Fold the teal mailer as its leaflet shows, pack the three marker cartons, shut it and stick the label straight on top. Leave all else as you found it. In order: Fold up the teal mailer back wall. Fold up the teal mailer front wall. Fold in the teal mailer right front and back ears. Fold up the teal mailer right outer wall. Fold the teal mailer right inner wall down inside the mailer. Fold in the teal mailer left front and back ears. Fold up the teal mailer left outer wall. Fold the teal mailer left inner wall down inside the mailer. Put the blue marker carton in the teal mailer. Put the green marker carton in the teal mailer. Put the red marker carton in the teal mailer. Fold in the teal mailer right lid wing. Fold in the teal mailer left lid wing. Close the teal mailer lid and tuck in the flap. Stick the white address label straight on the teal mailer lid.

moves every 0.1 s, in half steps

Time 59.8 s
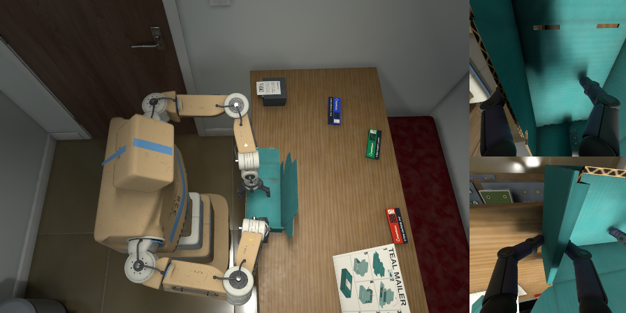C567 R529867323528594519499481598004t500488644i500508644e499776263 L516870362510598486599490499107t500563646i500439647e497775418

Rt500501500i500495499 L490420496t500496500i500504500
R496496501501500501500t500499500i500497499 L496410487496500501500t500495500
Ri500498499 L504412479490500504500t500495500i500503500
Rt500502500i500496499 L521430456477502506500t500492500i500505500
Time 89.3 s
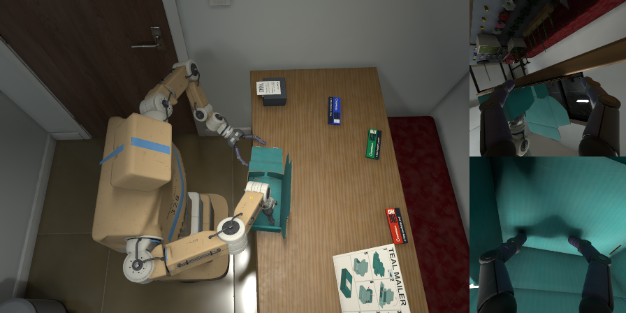C567 R534871345523597503489500599070t500456646i500543646e496779301 L518874414578536449561475576115t500566646i500434647e442807480

L537508491496492501500t500502500i500498500
Rt500498500 L521500493
hold
L500498500500500500500
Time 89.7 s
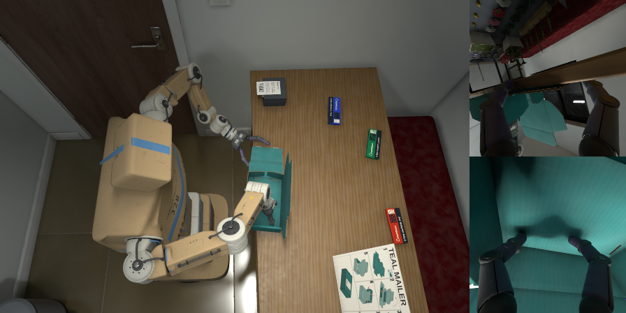C567 R534871345523597503489500599070t500456646i500543646e496779301 L522875413579536450559476577118t500568646i500433647e445809478

Ri500524500
L499498499
Rt500499501
hold
L497500497
hold
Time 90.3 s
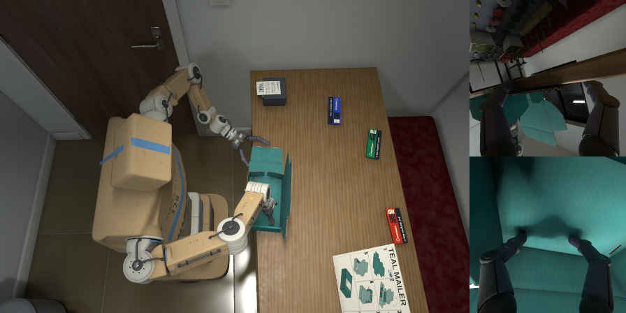C567 R534871345523597503489500599070t500456646i500543646e496779300 L522875413579536450559477577118t500568646i500433647e445809478

Ri500523500
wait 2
Rt500499500 L503472497499502501500
L507448496496506504500t500498500i500501500
L515440487493518507500t500492501i500510502
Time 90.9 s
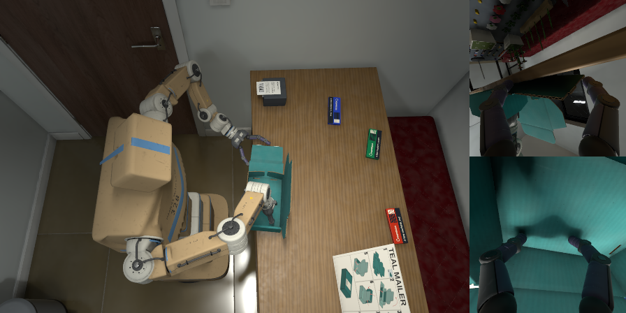C567 R534871345522597503489500599070t500456646i500543647e496779300 L523870412578536449561478576118t500567646i500432646e444806480

L525446477490530510500t500485502i500522503
L532458473483538517500t500477502i500537503
Rt500500501 L532470470479542524500t500476500i500537499
L531474469478544529500t500476497i500534494
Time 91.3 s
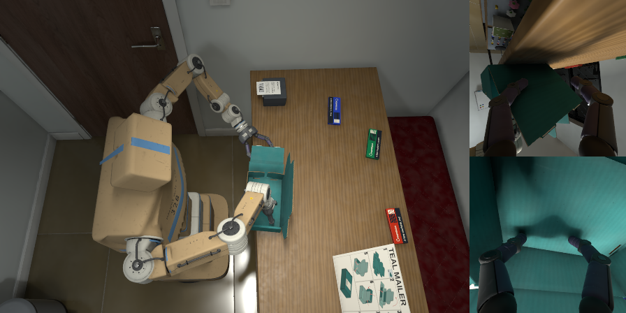C567 R534871345523597503489500599070t500456646i500543647e496779300 L528862407559537428579493561063t500544648i500464649e450800480

L525478469478540531500t500510498i500481497
Ri500522499 L521480470478536537500t500518499i500466498
L517484472478532543500t500510500i500469499
L515486473479528544500t500504499i500475496
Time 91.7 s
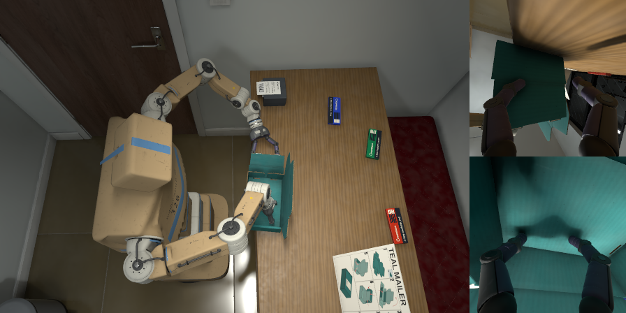C567 R534871345522597503489500599070t500457646i500543646e496779300 L532859401528534410590522537084t500551647i500450647e463800473

L514488472481526545500t500498500i500487497
Rt500500499i500522500 L512488470479526547500i500492498
L512488467481524545500t500499500i500499500
L509488462484516548500i500503501
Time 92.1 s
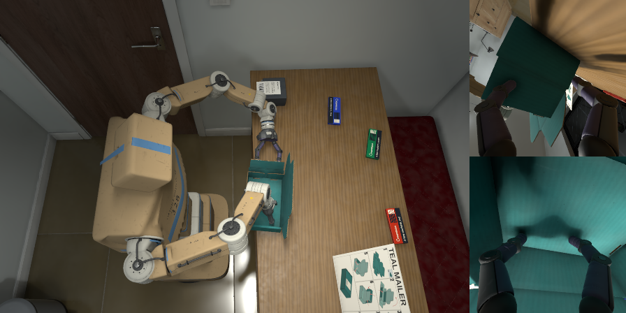C567 R534871345522597503489500599070t500456646i500543646e496779300 L534857395502525403582555515094t500549646i500438644e478803457

Rt500500501i500521500 L505490455489508548500i500506501
R493522501494500500500 L499494455505498544500i500507502
L497496455520492534500i500508502
L495496462536488524500i500509502
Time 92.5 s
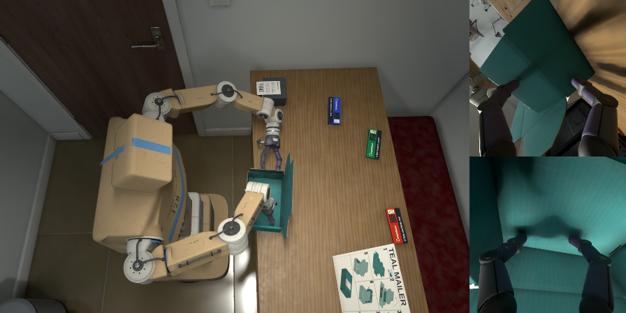C567 R534871345523597503489500599070t500457646i500543646e496779300 L534855386494525403562577516088t500549646i500445646e483803449

R493522501 L494500469543484516500
L494504475545480511500i500506501
L494506477544476507500t500499500i500506500e486468537
L494508480541474504500
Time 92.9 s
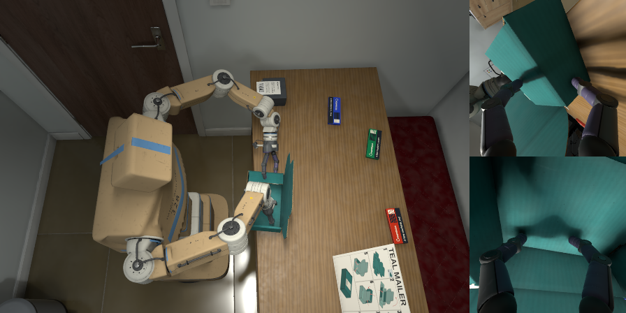C567 R534871345523597503489500599070t500457646i500543646e496779300 L534856382501549413552575542083t500549646i500449647e481795458

Rt500501500i500520500 L496510482540476502500t500503500i500505500
L494514483542476502500i500506500
L494516486544478501500
L494516489544478498500t500494500i500508500
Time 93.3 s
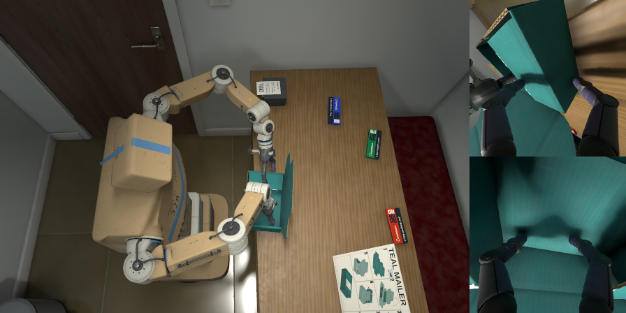C567 R534871345523597503489500599070t500457646i500544646e496779300 L533860379514574434539557572081t500552646i500454646e482791458

L494518492544480498500t500492500i500508500
Ri500519501 L494518494544480498500
L494516497544480498500t500494500i500508500
L494516497541480498500t500495500i500507500
